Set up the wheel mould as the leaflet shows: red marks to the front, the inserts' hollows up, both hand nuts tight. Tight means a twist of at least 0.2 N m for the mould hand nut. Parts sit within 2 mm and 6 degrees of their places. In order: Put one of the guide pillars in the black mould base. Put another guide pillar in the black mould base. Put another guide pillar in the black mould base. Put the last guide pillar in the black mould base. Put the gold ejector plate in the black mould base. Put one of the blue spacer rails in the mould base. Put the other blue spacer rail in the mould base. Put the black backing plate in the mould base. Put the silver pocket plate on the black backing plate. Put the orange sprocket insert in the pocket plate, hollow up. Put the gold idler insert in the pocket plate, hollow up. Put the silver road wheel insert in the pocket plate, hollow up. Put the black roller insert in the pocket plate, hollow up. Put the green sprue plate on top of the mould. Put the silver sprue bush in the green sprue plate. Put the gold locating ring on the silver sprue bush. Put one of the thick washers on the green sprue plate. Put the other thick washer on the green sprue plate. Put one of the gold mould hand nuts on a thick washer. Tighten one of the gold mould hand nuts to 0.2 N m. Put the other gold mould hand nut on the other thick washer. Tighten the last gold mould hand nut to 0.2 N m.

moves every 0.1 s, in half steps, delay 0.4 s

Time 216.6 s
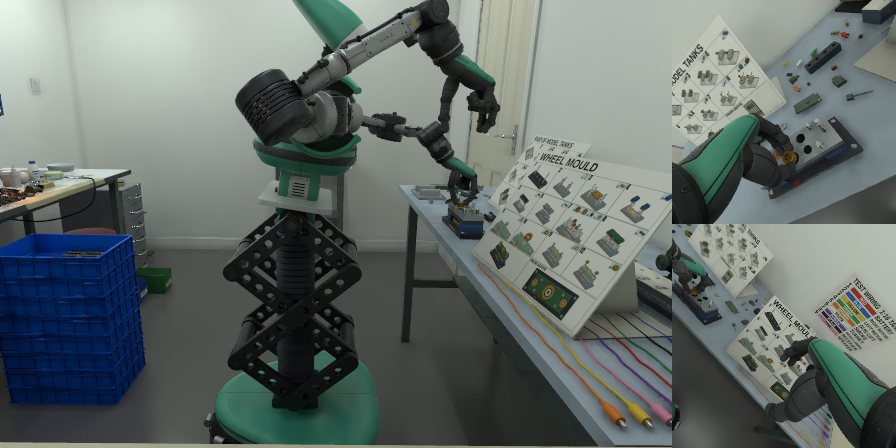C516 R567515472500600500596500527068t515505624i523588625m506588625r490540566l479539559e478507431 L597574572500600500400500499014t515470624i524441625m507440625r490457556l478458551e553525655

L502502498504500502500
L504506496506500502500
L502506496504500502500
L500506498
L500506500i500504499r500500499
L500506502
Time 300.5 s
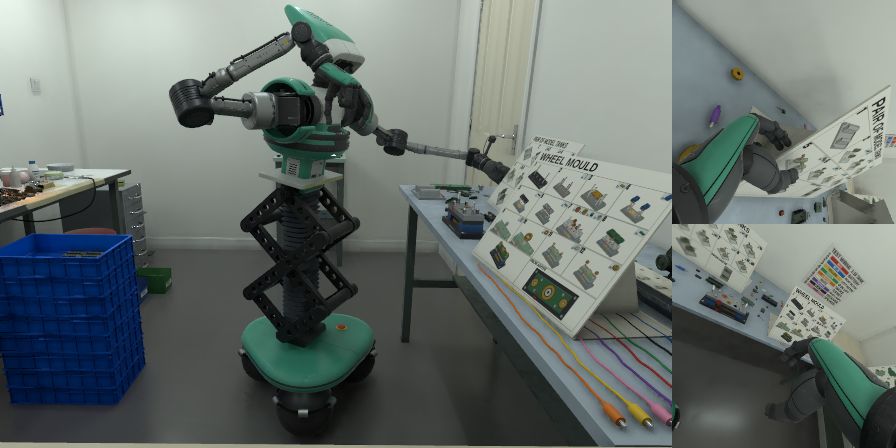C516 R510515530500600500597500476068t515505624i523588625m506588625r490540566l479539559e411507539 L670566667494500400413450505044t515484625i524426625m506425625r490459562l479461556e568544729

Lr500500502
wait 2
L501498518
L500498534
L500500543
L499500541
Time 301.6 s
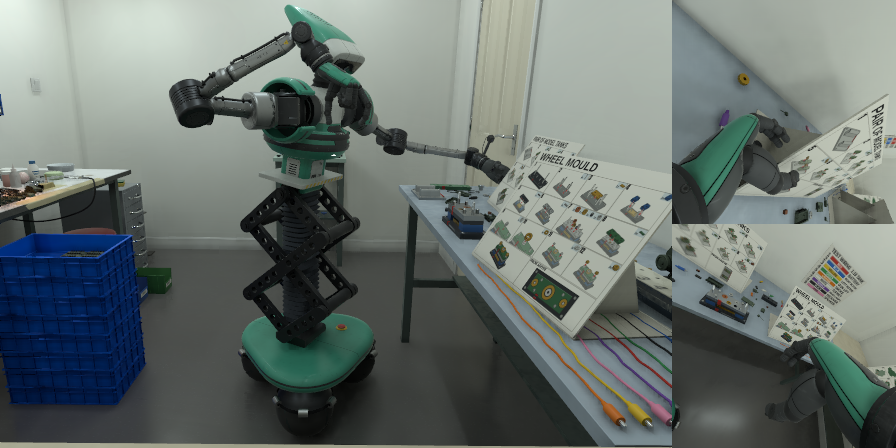C516 R510515530500600500597500476068t515505624i523588625m506588625r490540566l479539559e411507539 L670566674495500400413450505045t515483625i524423625m506423625r490460566l478461560e568543730

hold
L500500500
hold
hold
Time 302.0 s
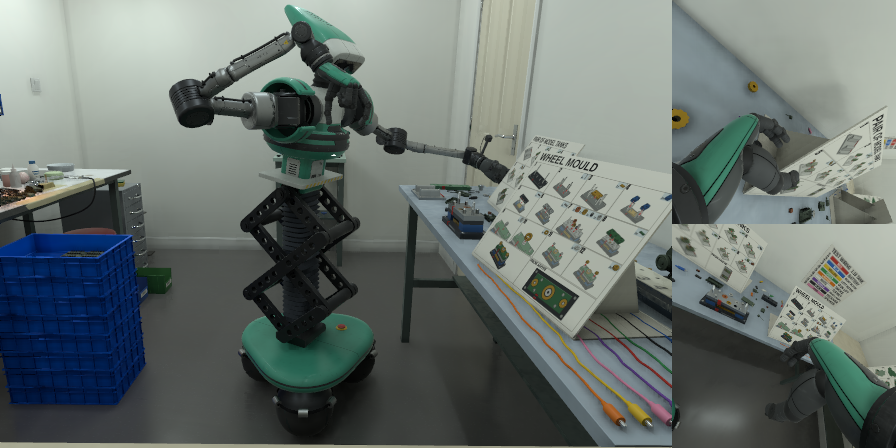C516 R510515530500600500597500476068t515505624i523588625m506588625r490540566l479539559e411507539 L671566679494500400413450505045t515483625i524423625m506423625r490460566l478461560e568542730

hold
Lt500501500i500498501m500501500
Lt500507501i498491502m499510495
Lt500517501i495482501m499525479
Lt500524499i493479499m500531460
Lt500522497i494481496m500520461
Lm501508475
Li498495498m501502490
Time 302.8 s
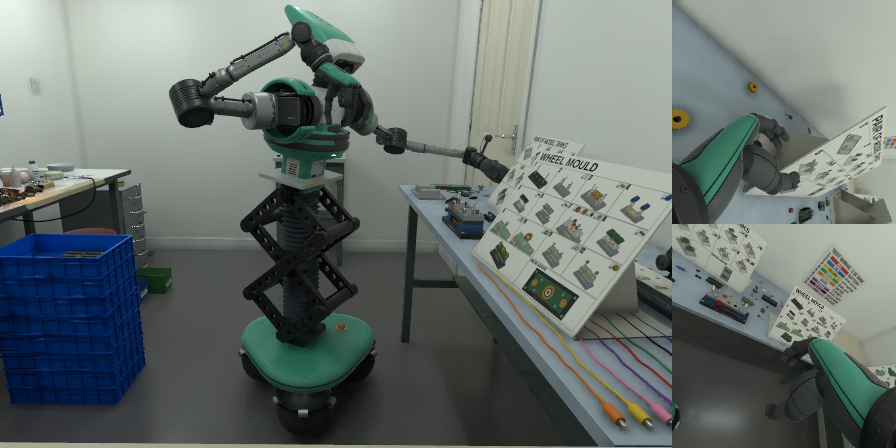C516 R510515530500600500597500476068t515505624i523588625m506588625r490540566l479539559e411507539 L671566679494500400413450505051t515490626i522414627m506435618r490460566l478461560e568542730

Lm500501494
Lm500500495
L496498502501502497500t500489502i499506501
L489498506504506491500t500483502i499512501
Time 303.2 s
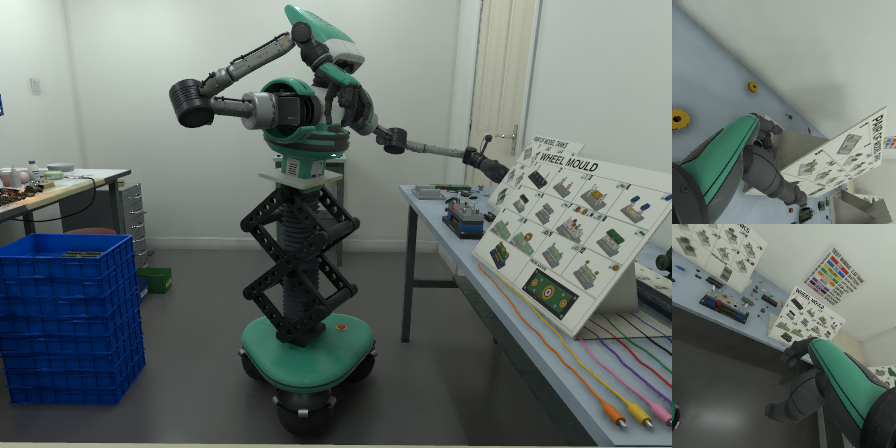C516 R510515530500600500597500476068t515505624i523588625m506588625r490540566l479539559e411507539 L671566679494500400413450505069t515511623i516398625m506456579r490460566l478461560e568542730

L481496510507510483500t500484501i500512500
L473494512509516475500t500488500
L468494513511518469500t500489500i500507499
L468494513512518468500t500487500i500511500e488494516
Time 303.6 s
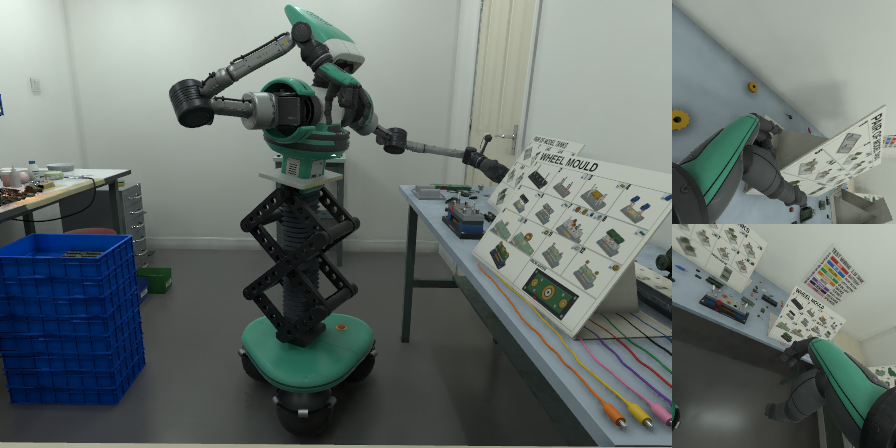C516 R510515530500600500597500476068t515505624i523588625m506588625r490540566l479539559e411507539 L670566680493501400412453506058t515503624i515404626m506456574r490460566l478461560e567542731

L467496511512518468500t500487500i500513500
L468496508512520468500t500490500i500512500
L469496505512518468500t500492500i500512500
L468496504511518469500t500501500i500503500
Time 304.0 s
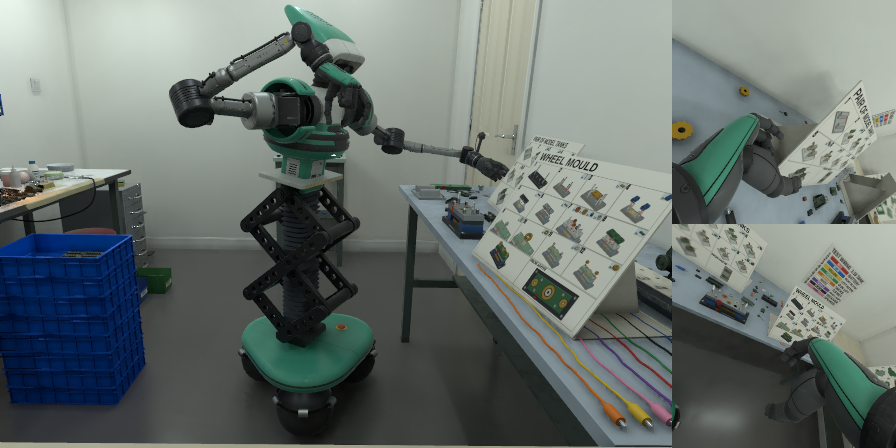C516 R510515530500600500597500476068t515505624i523588625m506588625r490540566l479539559e411507539 L663566682482512402405472514036t515487625i515415625m506456574r490460566l478461560e565542733

L467498502511520469500t501488497i501514497m500500498r500500498l501500498
L469496501512520468500t500498500i500503500m500500501r500500501l501500500
L469498497512518468500t500497500i500503500m500500501r500500501
L470498496511518469500t501493499i501507499m500500499r500500499l500501500
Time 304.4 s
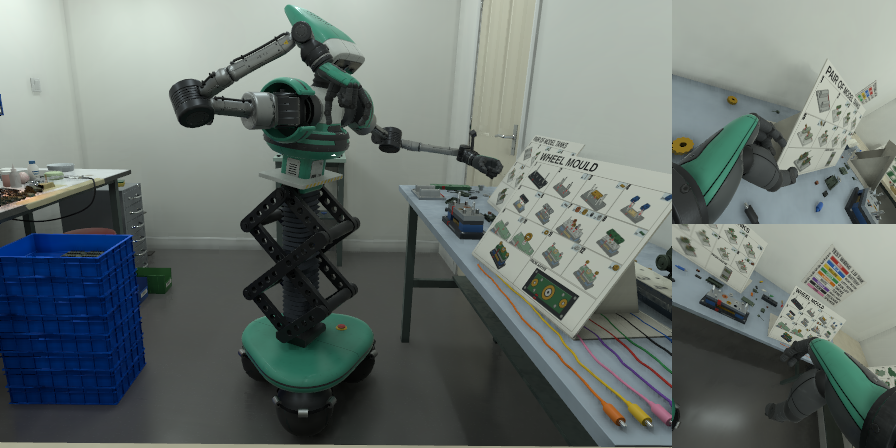C516 R510515530500600500597500476068t515505624i523588625m506588625r490540566l479539559e411507539 L656565684473526407404493526019t515477625i515429625m506456574r490460566l478461560e562542736

L469498494511518469500t500500501i500500501m500499500r501500500l500500501
L468498492512518468500t501492498i501508498m500500499r500500499l500500499
L470500491513520470500t499504501i499496501m500500501r500500501l500500501e488492511
L471500488513520470500e492492511
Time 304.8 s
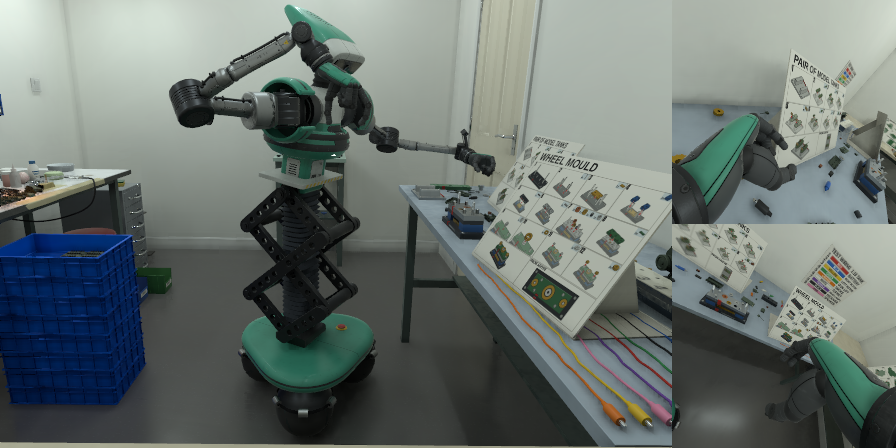C516 R510515530500600500597500476068t515505624i523588625m506588625r490540566l479539559e411507539 L649566684468541414409513539011t515472624i516435625m506457574r490460566l479461559e560542738

L470500487511518469500e488496511
L469502485511518469500
L471502484512518468500t500501500
L472504481512518468500i500499500
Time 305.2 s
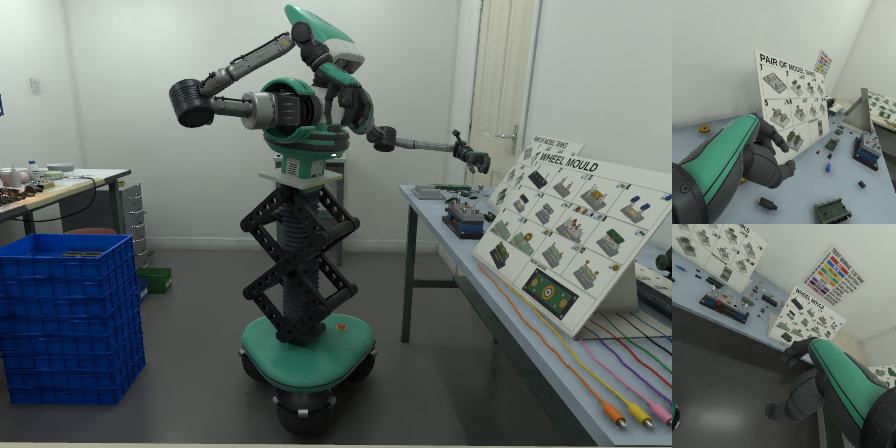C516 R510515530500600500597500476068t515505624i523588625m506588625r490540566l479539559e411507539 L642566682468556423421529554010t515471624i516436625m506456574r490460566l479461560e557541741

L471504479512520471500
L472504477512520471500
L472504477512518468500
L471506475512518468500
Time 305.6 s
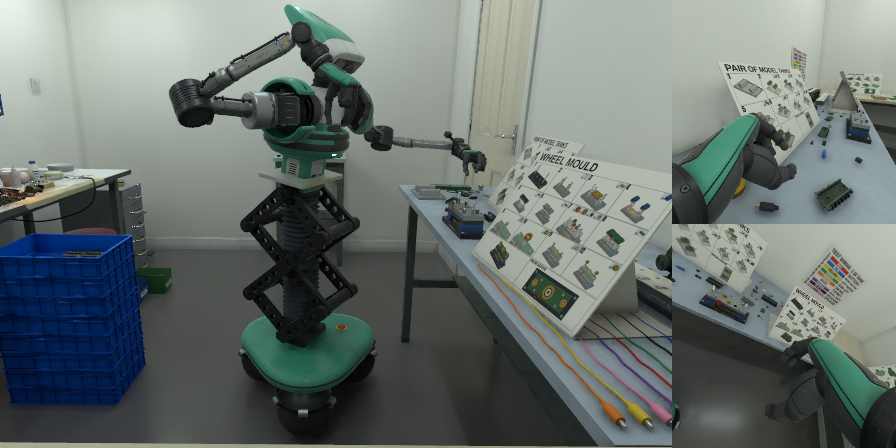C516 R510515530500600500597500476068t515505624i523588625m506588625r490540566l479539559e411507539 L636567679474569433437541566013t515473624i515434625m506456574r490460566l479461560e554541743

L471504472512518468500
L472506470511518469500e492498507
L474508469511518469500e492498507
L473508467513518470500e493502504
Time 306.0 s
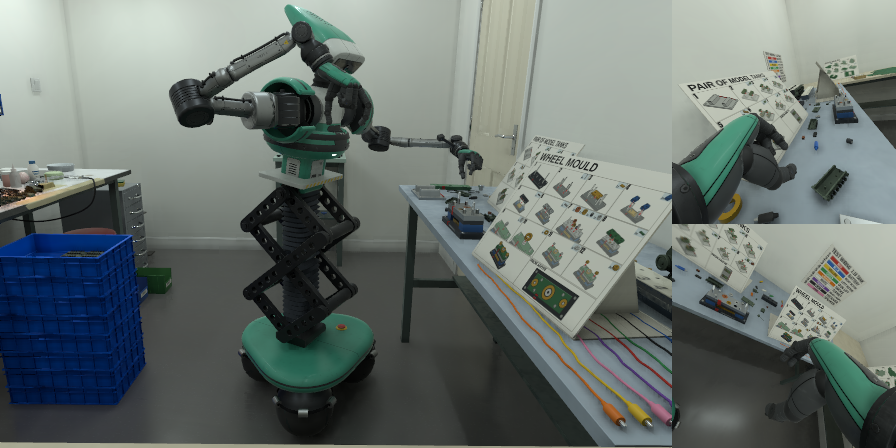C516 R510515530500600500597500476068t515505624i523588625m506588625r490540566l479539559e411507539 L630569675482580442458547578013t515473624i515434625m506456574r490460566l479461560e551542745

L472508465513518470500e494504501
L474508464512518468500e494502501
L475510461511520469500e496502500
L474512460511520469500e498500501
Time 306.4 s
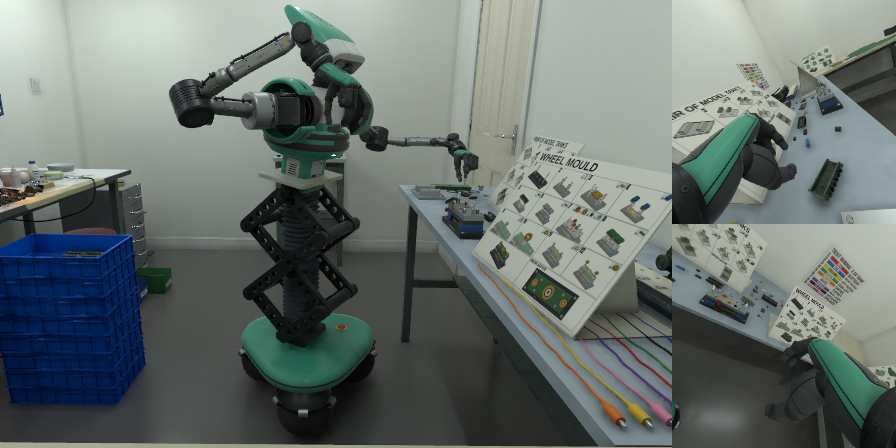C516 R510515530500600500597500476068t515505624i523588625m506588625r490540566l479539559e411507539 L624571668495587451480547586013t515473624i515434625m506456574r490460566l479461560e549542746

L475512459512518468500
L474512457512518468500
L475512454511518469500
L477514453511518469500
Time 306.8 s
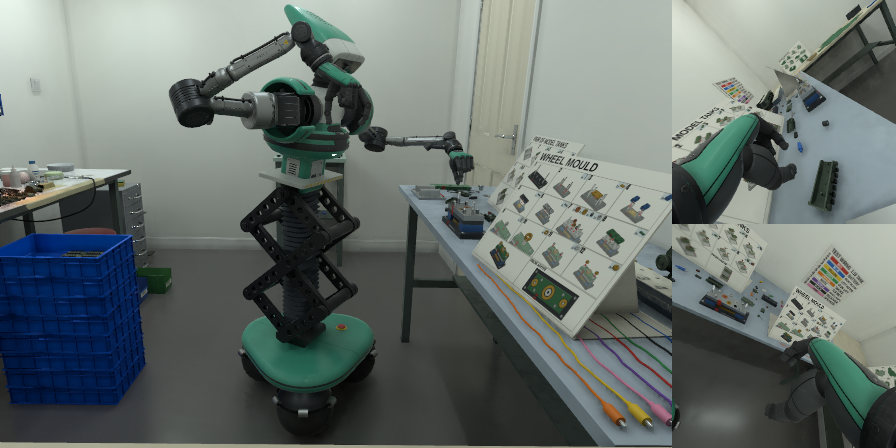C516 R510515530500600500597500476068t515505624i523588625m506588625r490540566l479539559e411507539 L619574660509591459504541591013t515473624i515434625m506456574r490460566l479461560e548542746

L476514452512518468500
L475514450512518468500
L477516449512518468500
L478516446512518468500
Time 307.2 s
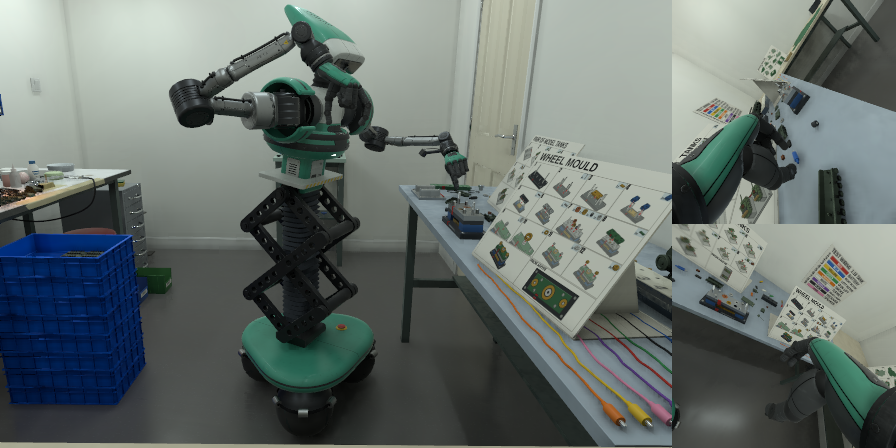C516 R509515530500600500597500476068t515505624i523588625m506588625r490540566l479539559e411507539 L614577651526590464525530592013t515473624i515434625m506456574r490460566l479461560e550542746

L479516448510518472500
L482514453509516475500
L487512464507512480500
L490508473504508486500
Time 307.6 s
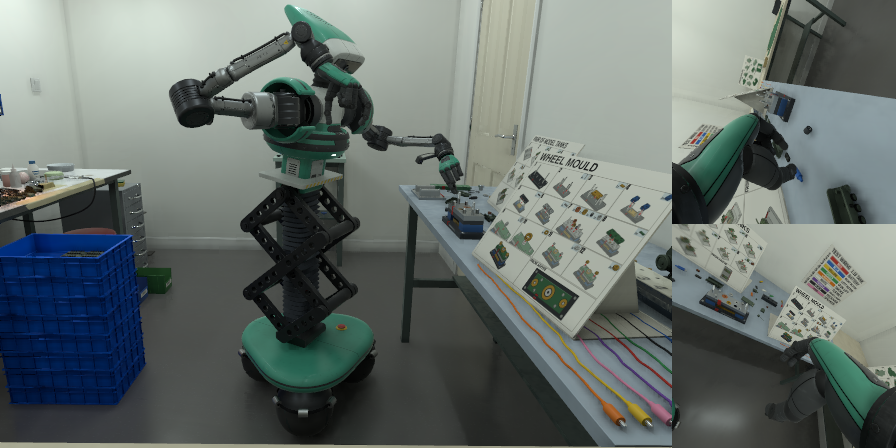C516 R510515530500600500597500476068t515505624i523588625m506588625r490540566l479539559e411507539 L609580640542585468543513589013t515473624i515434625m506456574r490460566l479461560e554541743

L493504483502504492500
L496500493501502497500
hold
hold
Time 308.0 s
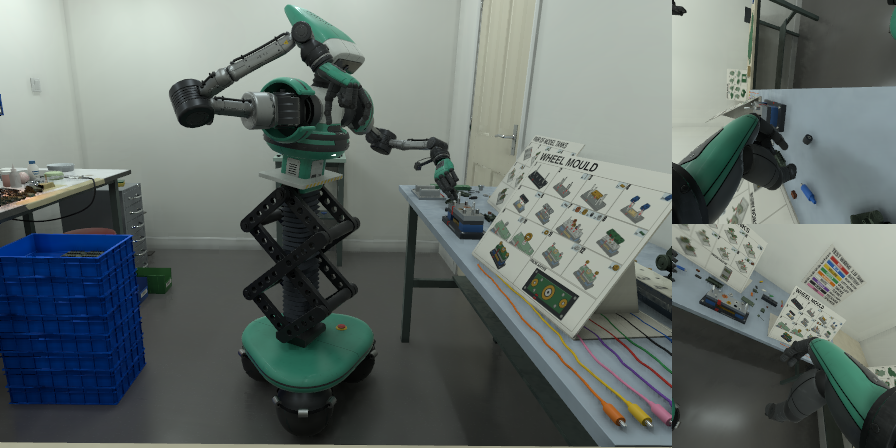C516 R510515530500600500597500476068t515505624i523588625m506588625r490540566l479539559e411507539 L607582632552579467552501585013t515473624i515434625m506456574r490460566l479461560e556545739

hold
hold
hold
hold
L488512499
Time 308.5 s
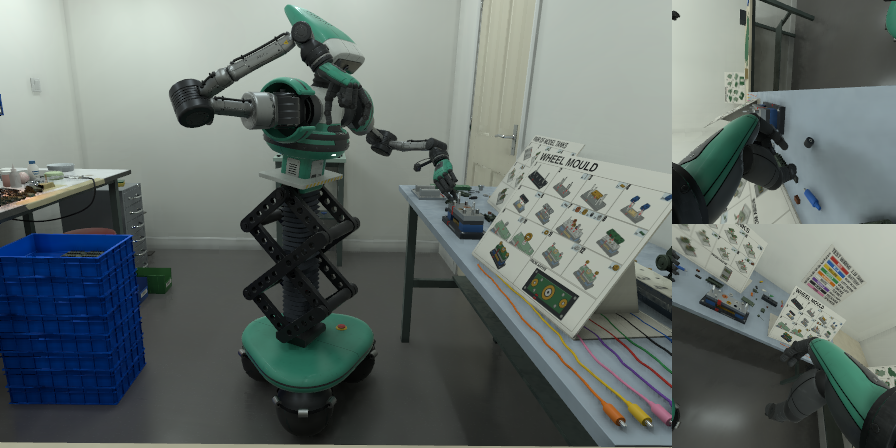C516 R510515530500600500597500476068t515505624i523588625m506588625r490540566l479539559e411507539 L606583631552579467553500585013t515473624i515434625m506456574r490460566l479461560e557546739

L478524498
L476532497501502502500
L480534497
L490532499
L497526499
L500518500
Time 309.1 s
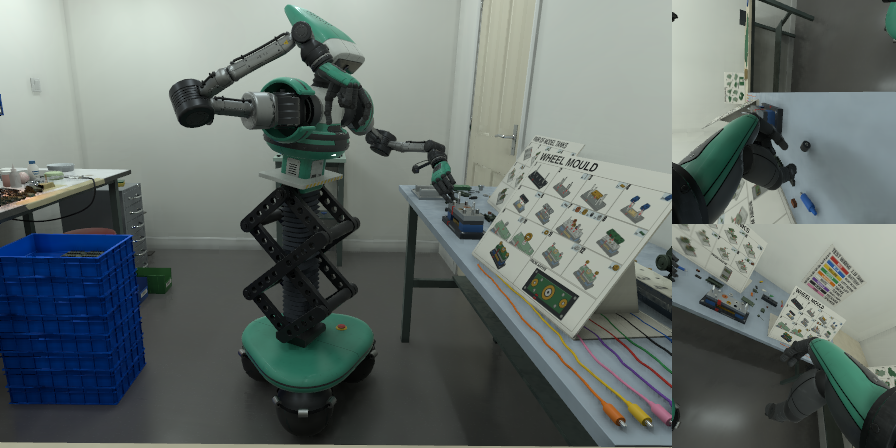C516 R510515530500600500597500476068t515505624i523588625m506588625r490540566l479539559e411507539 L603586631552579467553500585013t515473624i515434625m506456574r490460566l479461560e555546739

L500514500
hold
hold
Lt501500500
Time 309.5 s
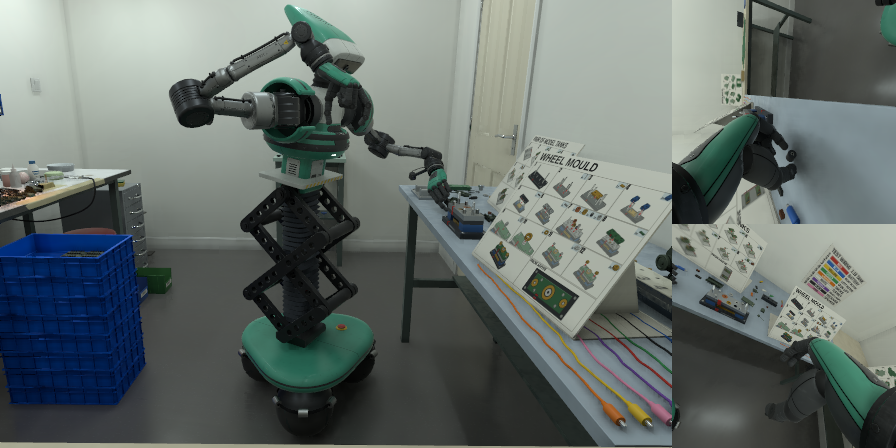C516 R510515530500600500597500476068t515505624i523588625m506588625r490540566l479539559e411507539 L602592630552579467554500584013t515473624i515434625m506456574r490460566l479461560e554548739

Li500499501
Lt502500500
L501504502i500498501
L501502502
hold
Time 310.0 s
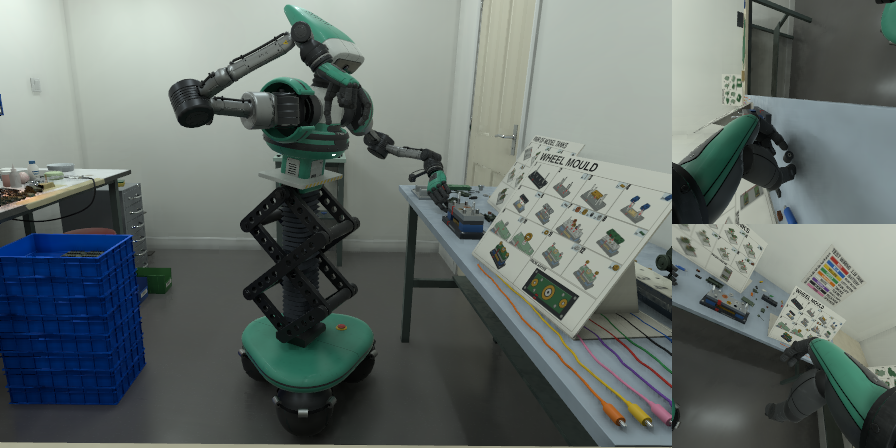C516 R509515530500600500597500476068t515505624i523588625m506588625r490540566l479539559e411507539 L601592630552579466554501584013t514473624i515434625m506456574r490460566l479461560e554549739

L500502500
Li500498500
hold
L500502500t501498500i500503500
Lt500496500i500505500
hold
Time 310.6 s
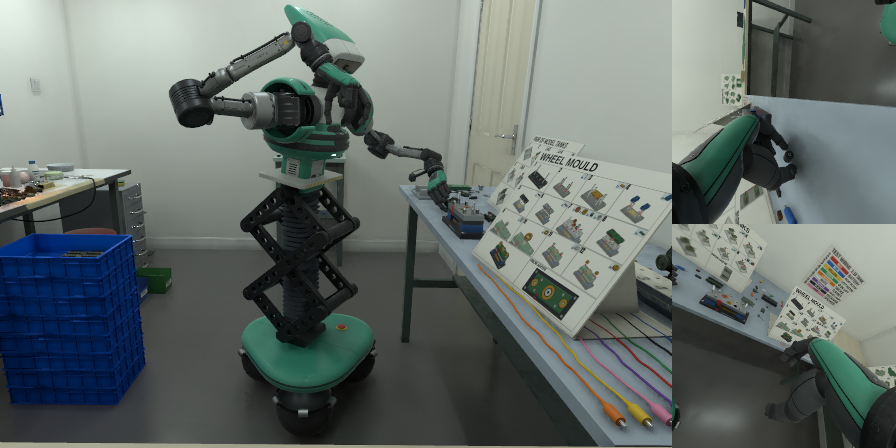C516 R509515530500600500597500476068t515505624i523588625m506588625r490540566l479539559e411507539 L602592630552579467554500584013t515473624i515433625m506456574r490460566l479461560e554548739

Lt500496500i501507500
Lt500496500i501507500
Lt500496500i501507499
Lt500496500i501509499
Lt500499500i501505499
Lt500495498i501508497m500500499r500500499l500500498
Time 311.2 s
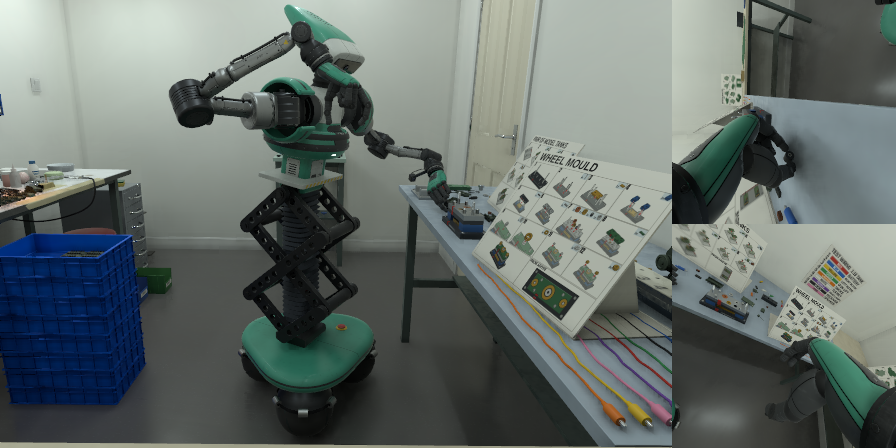C516 R509515530500600500597500476068t515505624i523588625m506588625r490540566l479539559e411507539 L601592630552579467554500584007t515469624i515437626m506456574r490460566l479461560e554548739

Lt501493498i502510497m500500497r500500497l501500497
Lt501491497
Lm500500497r500500497l501499497
Lm500500497r500500497
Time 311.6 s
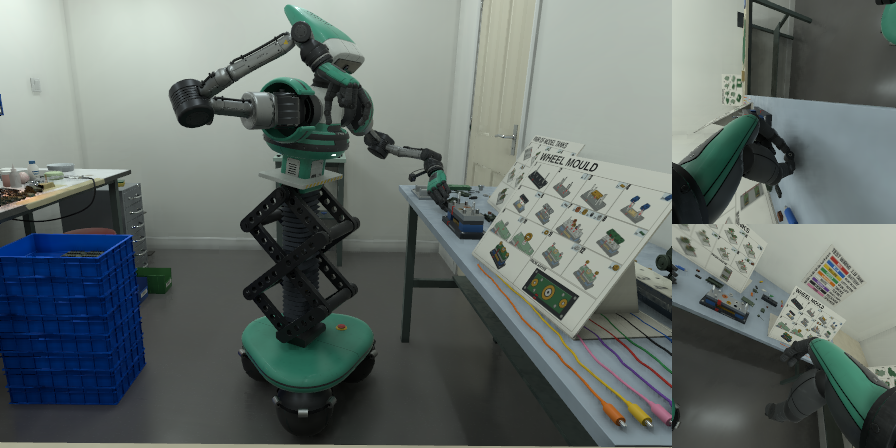C516 R509515530500600500597500476068t515505624i523588625m506588625r490540566l479539559e411507539 L601592630552579467554501584004t515468625i515441627m506456574r490460566l479461560e554548739

Lt501493498m500500497l500500498
Lm500500497r500500497l500500498
hold
L501500502t501492498m500500497r500499498l500499498
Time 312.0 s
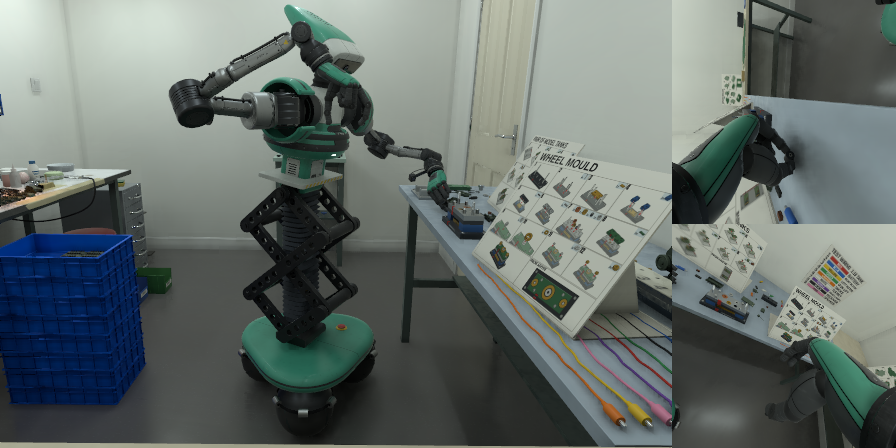C516 R509515530500600500597500476068t515505624i523588625m506588625r490540566l479539559e411507539 L601592630552579467554501584003t515467624i516442626m506456571r490460563l479460556e554548739

L501496502
L501490502
L500486500t501495499i501507498r499499499
L499486498501498506500i500506498m500500501r499499500
L501488497503496514500l500500501
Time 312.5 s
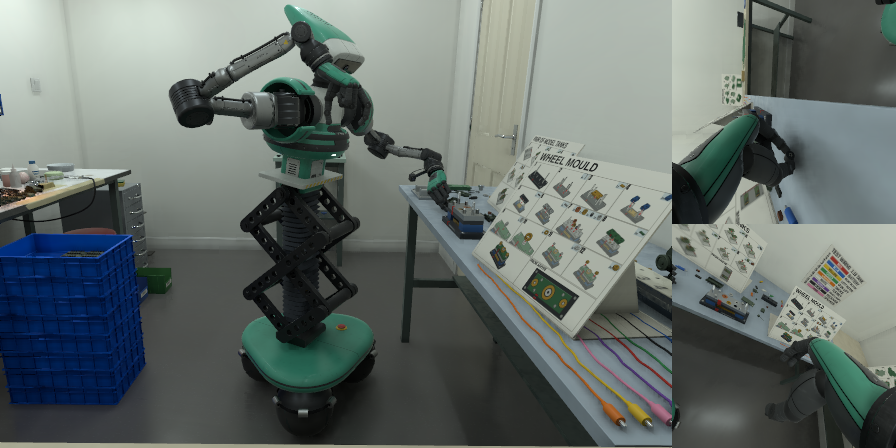C516 R509515530500600500597500476068t515505624i523588625m506588625r490540566l479539559e411507539 L601592630552579467554500584003t515467624i516442626m506456566r490459559l479460553e554548739

L503488496506492524500m500500502r500500501
L502486495507490530500r500500501
L502484495508488532500
L500486496509488534500
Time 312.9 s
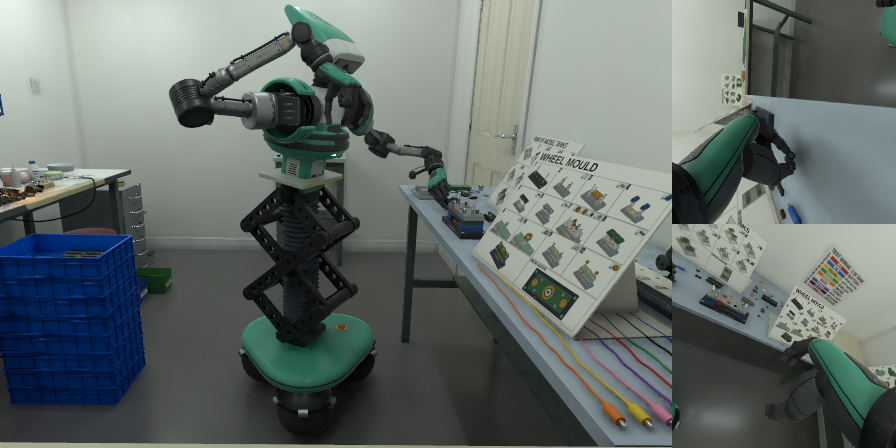C516 R509515530500600500597500476068t515505624i523588625m506588625r490540566l479539559e411507539 L601590630549581468553501585004t516468624i516442626m506456566r490458559l479459553e555548738

L503488496509488534500
L503490496507488535500
L503492496507490535500
L502492495508490532500
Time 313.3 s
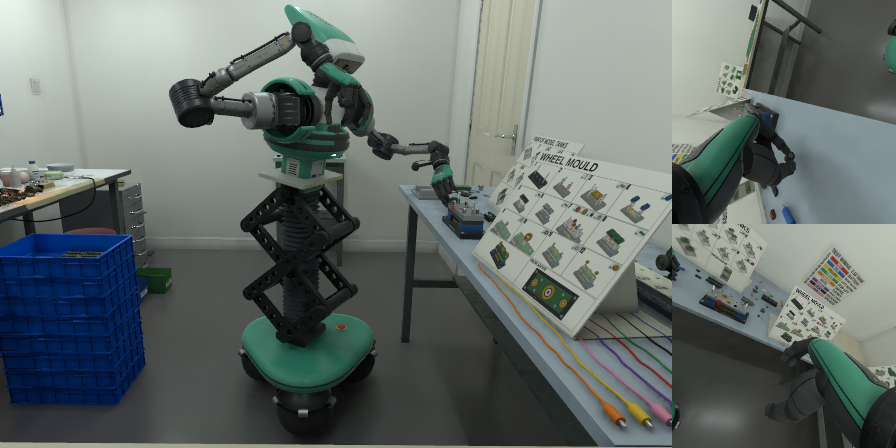C516 R510515530500600500597500476068t515505624i523588625m506588625r490540566l479539559e411507539 L601587630533592477545507589004t516468625i516442626m506456567r490458560l478459554e560550733

L502494495508488532500
L503498496508488532500
L503500496507488535500
L503500496509488534500
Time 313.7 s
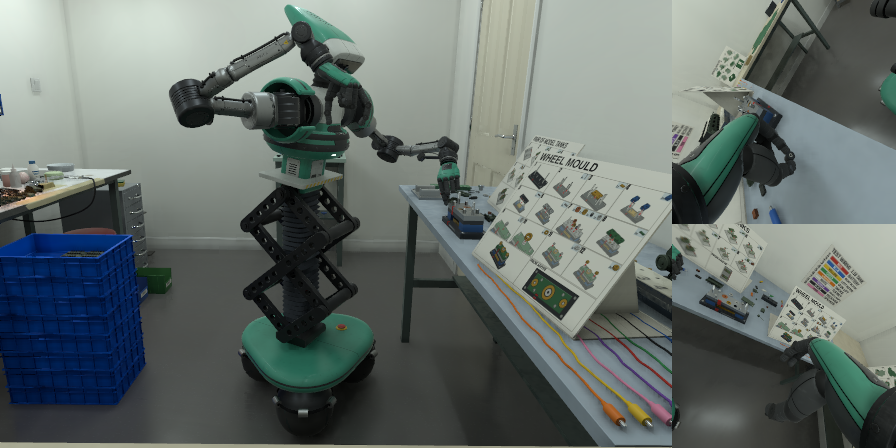C516 R510515530500600500597500476068t515505624i523588625m506588625r490540566l479539559e411507539 L601586629510598485535511593004t516468625i516442626m506456567r490458560l478459554e564552726

L503502496508488532500
L504502495508488532500
L503506496508490532500
L503508496506490533500
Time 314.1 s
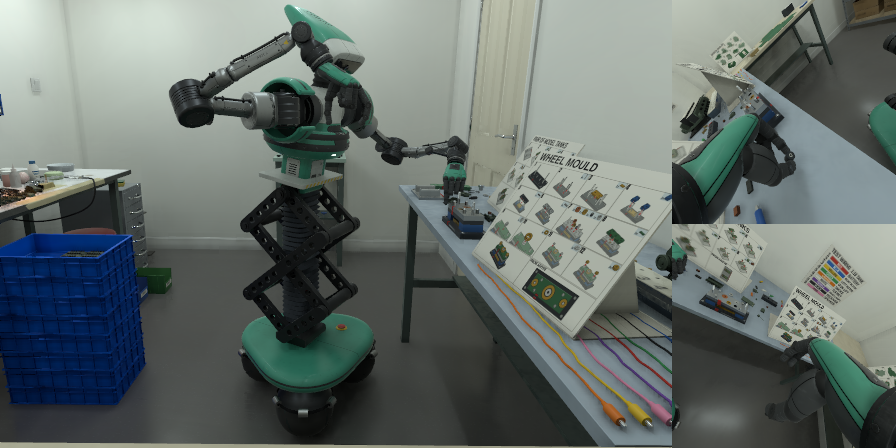C516 R510515530500600500597500476068t515505624i523588625m506588625r490540566l479539559e411507539 L601586629486599491524512596004t516468625i516442626m506456567r490458560l478459554e568553720

L504508498506488533500
L503510496509488534500
L503512496509488534500
L501514497508490532500
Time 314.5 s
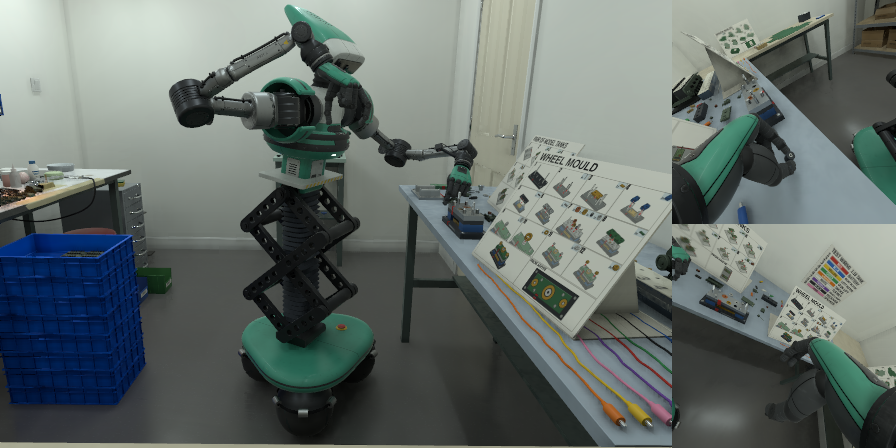C516 R510515530500600500597500476068t515505624i523588625m506588625r490540566l479539559e411507539 L600586628463593496513510599004t516468625i516442626m506456567r490458560l478459554e570554714

L502512499508490527500
L502510499506492524500
L501508497504494516500
L500506500503496510500
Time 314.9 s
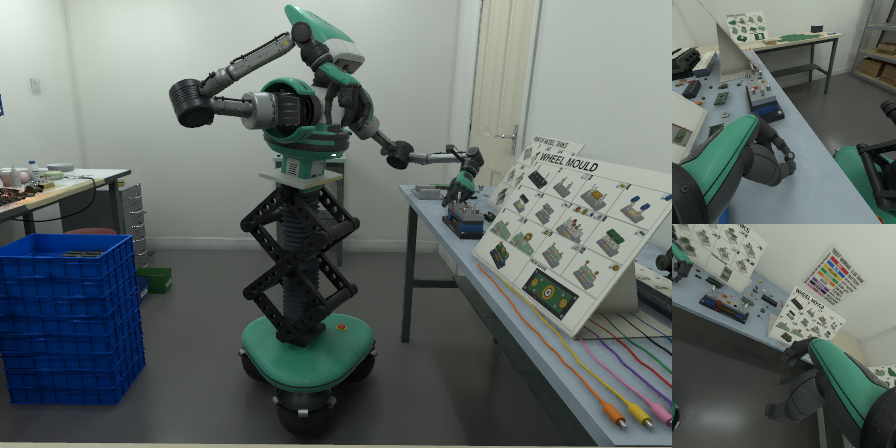C516 R510515530500600500597500476068t515505624i523588625m506588625r490540566l479539559e411507539 L600588627441581497502505600004t516468625i516442626m506456567r490458560l478459554e571556708

L500502500501498506500t500493498r500500501l501500501
hold
hold
L500500500
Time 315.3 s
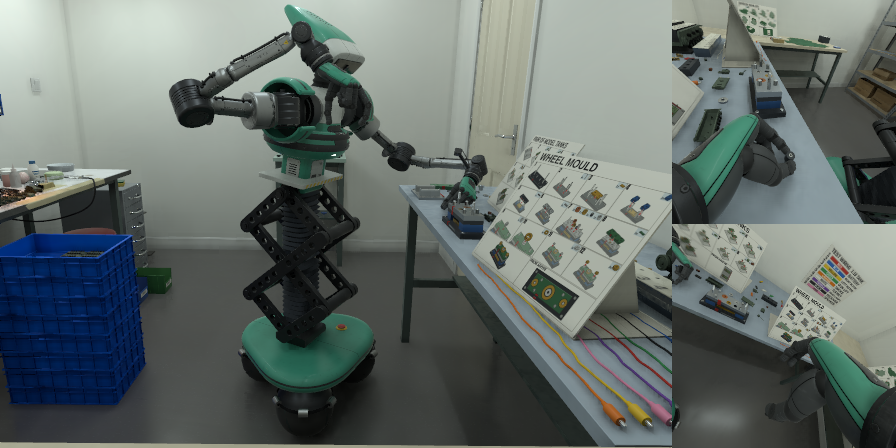C516 R510515530500600500597500476068t515505624i523588625m506588625r490540566l479539559e411507539 L600590627430571497496501600004t516468625i516442626m506456567r490458560l478459554e572556705

hold
hold
hold
L500504500
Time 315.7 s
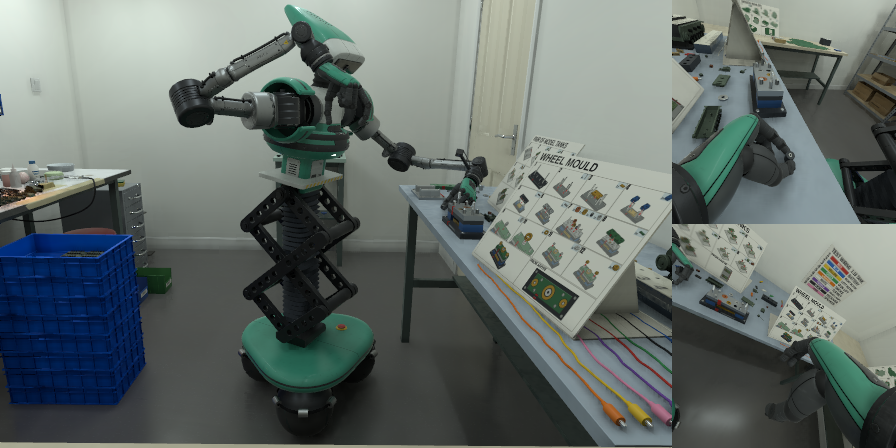C516 R510515530500600500597500476068t515505624i523588625m506588625r490540566l479539559e411507539 L600590627428569497495500600003t515467624i516442626m506456568r490458561l479460555e572557705

L500510500
L500514500
L500512500
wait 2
Lt500496499i501504499
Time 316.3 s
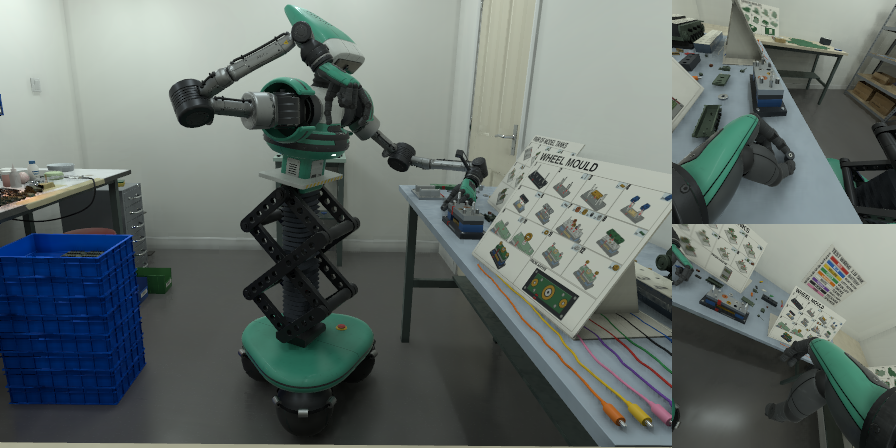C516 R510515530500600500597500476068t515505624i523588625m506588625r490540566l479539559e411507539 L600592627428569497495500600003t515467624i516442626m506456568r490458561l479460555e572557705

Lt500499500i500501500
Lt500501500i500499500
Lt500501500i500499500
Lt500502500i500498500
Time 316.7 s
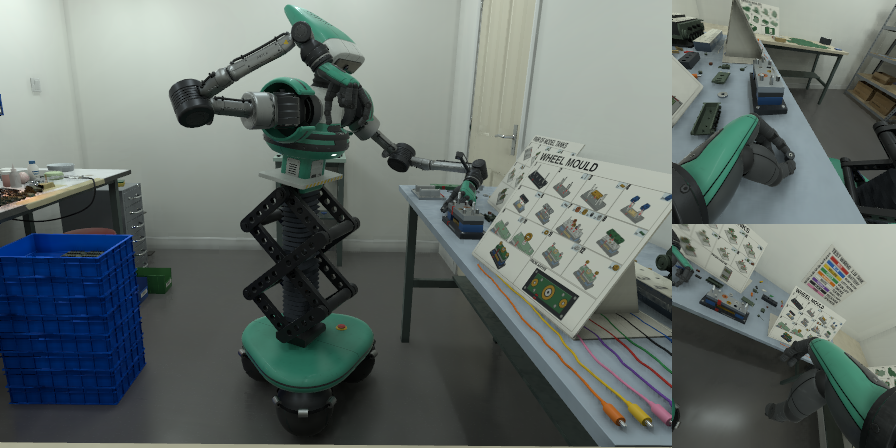C516 R509515530500600500597500476068t515505624i523588625m506588625r490540566l479539559e411507539 L600593627428569497495500600003t516467624i516442626m506456568r490458561l479460555e572557704

Lt499503500i499497500
Lt499506500i498492500m500500501r500500501l500500501
Lt499508500i499489499m500501503r500500502l500501502
Lt498508500i499489499m500501504l500502503
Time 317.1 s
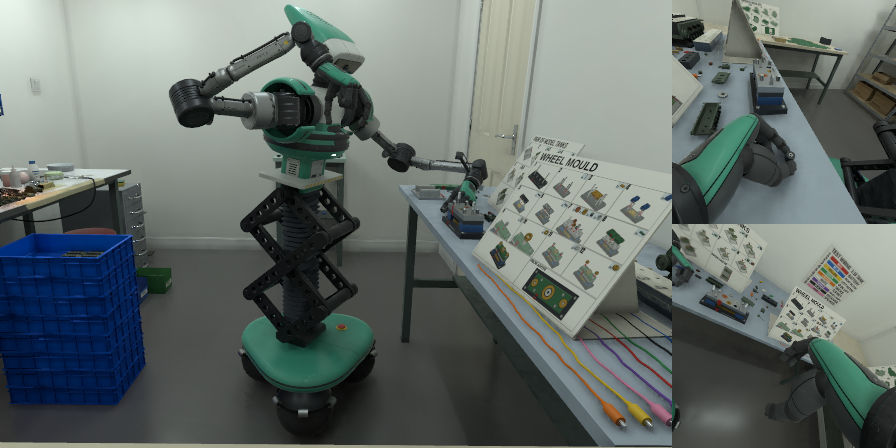C516 R509515530500600500597500476068t515505624i523588625m506588625r490540566l479539559e411507539 L600593627428569496495500600005t517469624i516441626m506456568r490458561l479460555e572557704

Lt498506500i499491499m500501504r500500502
Lm500500502r500500502l500500502
Lt498498500i500498500m500499503r500501503l500500502
Lt500485497i502512498m500499500r500501501l500499500
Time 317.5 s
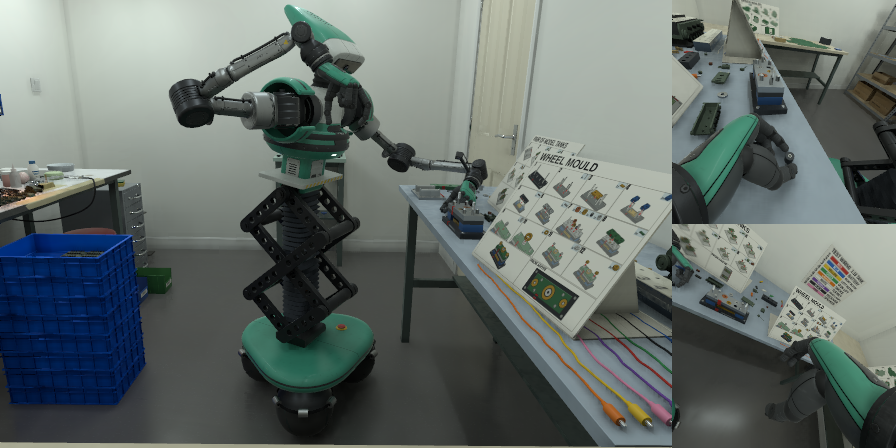C516 R509515530500600500597500476068t515505624i523588625m506588625r490540566l479539559e411507539 L600593627428570497496500600016t516475624i515432625m507457570r490459562l479461557e572557704

Lt501473492i504525493m500500497r500500498l501499498
Lt502465486i505533487
L500500500t503475489i504523490m500500497r500500497l501499497
L500492500t502482493i502518493m500500497r500500497
